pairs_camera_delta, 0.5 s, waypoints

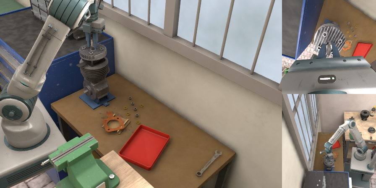R -215 -220 1316, -3 79 62, 95 21 -22, 19. Base. Camera 943, 2 -79 -61

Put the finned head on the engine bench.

position x=+23 y=-30 z=-37 rotation rx=-0.1 ry=+1.2 rz=+0.9 grip=-19
